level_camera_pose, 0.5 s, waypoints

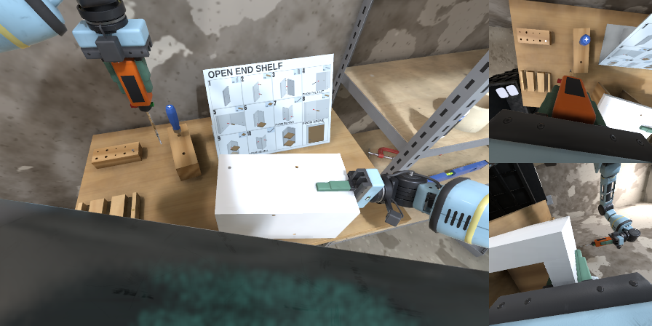R 181 466 267, -100 0 -2, 0 -100 0, 18. L -234 284 419, -1 100 0, 100 1 9, 42. Base. Head 9 53. Camera 627, 0 80 60, 100 0 0
R545616317400500498500400500018 L442571355499600500600501509042 B500500500 E500500

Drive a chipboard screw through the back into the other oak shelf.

R546617317400499498501400499001 L487558343499600500600501496032
